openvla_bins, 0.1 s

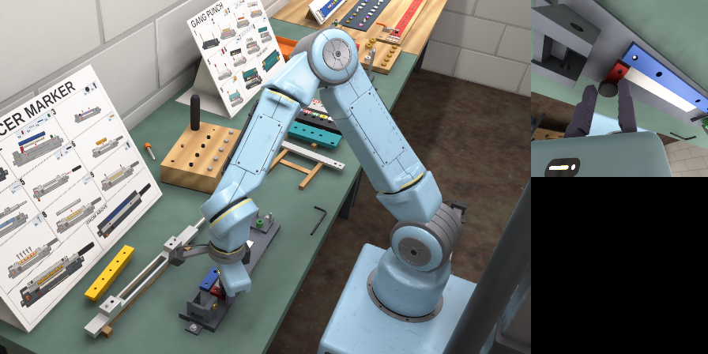R -80 208 1045, -9 78 62, -38 -60 70, 30. Base. Camera 1717, 9 -78 -62

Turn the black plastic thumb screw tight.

128 128 128 128 128 128 1 128 128 128
